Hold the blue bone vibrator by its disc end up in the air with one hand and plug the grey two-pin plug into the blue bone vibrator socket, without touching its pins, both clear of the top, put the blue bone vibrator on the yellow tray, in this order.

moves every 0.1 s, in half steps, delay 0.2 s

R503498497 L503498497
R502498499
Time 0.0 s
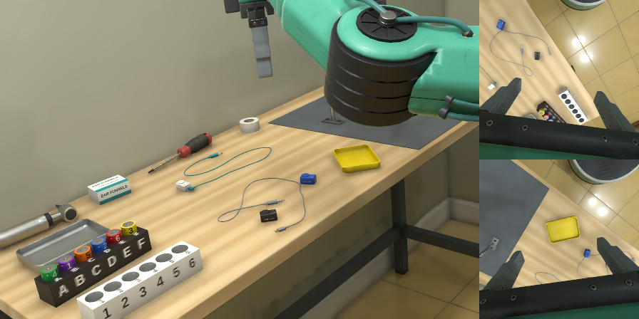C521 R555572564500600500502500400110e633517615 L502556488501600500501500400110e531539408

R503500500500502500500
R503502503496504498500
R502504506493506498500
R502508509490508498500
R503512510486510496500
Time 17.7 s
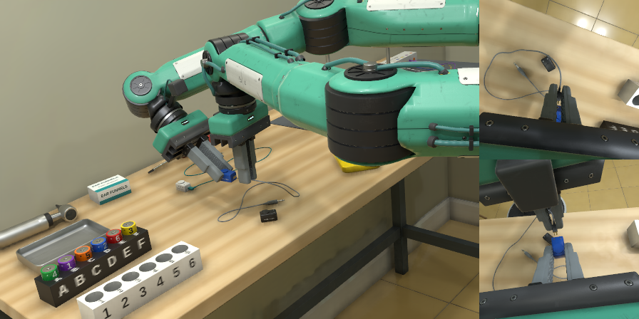C521 R479607512562564454441500420017e534555560 L489609506500600500441500419007e532557422

L502498499
L499498498
L497498500500500503500
L497498503
L497496503
L497496503
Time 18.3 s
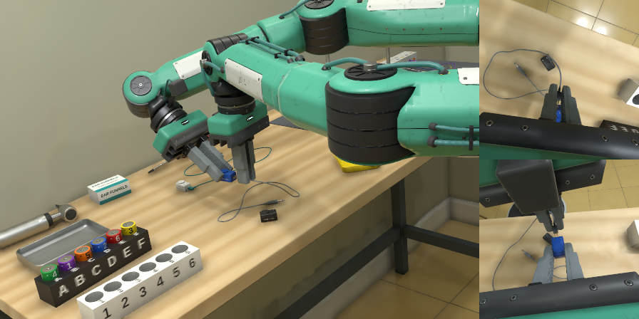C521 R479607512562564455441500419017e534555560 L489609506499600500441500419007e532556422

L497498503
L495498504
L495498504
L493498503
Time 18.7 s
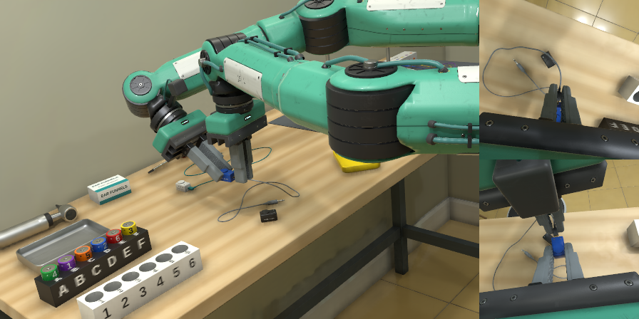C521 R478607512562564455441500420017e534555560 L488609507499600500441499419007e532556424

L491498505
L491498505
L491498505
L491498505501500502500
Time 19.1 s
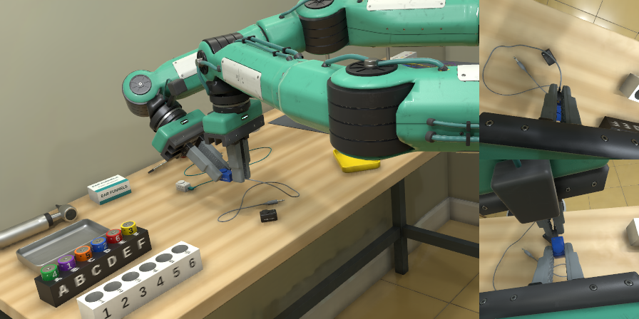C521 R478607512561565455440500420017e534555560 L487609508500600500441499419007e533556427

R503498497500500500500 L503498497500500500500
L505498496501500502500
hold
hold
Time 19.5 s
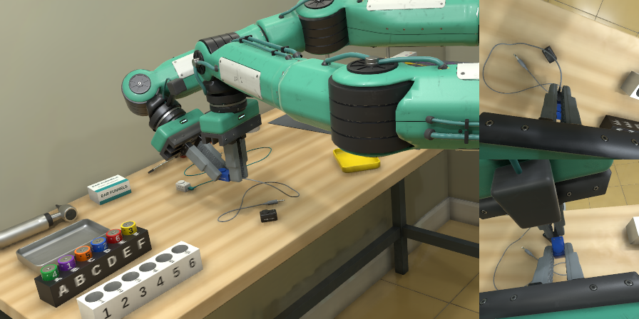C521 R478607513561565455441500420017e534555560 L486609509500600499441499420007e533557428

hold
hold
L502496496501500502500
hold
hold
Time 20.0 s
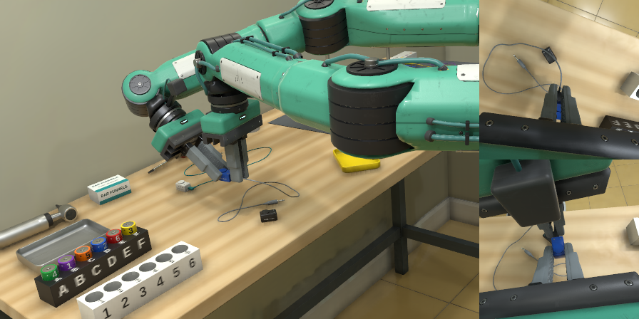C521 R478607513561565455440500420017e534555560 L486609509500600500441500420007e533557427

L503498497
hold
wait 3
L503496497500500500521
hold
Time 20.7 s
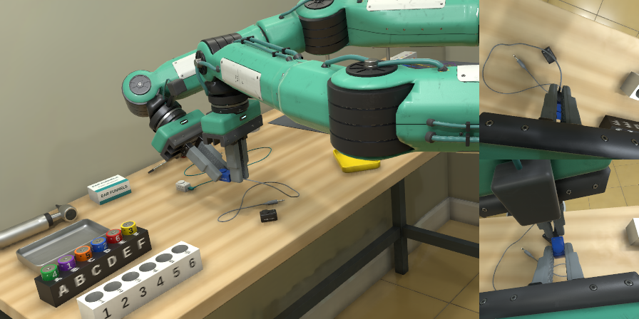C521 R478607512561565454440500420017e534555560 L486609508499600500441500420007e533557427

hold
L503498497
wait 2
R503496497 L505492496
L508484494
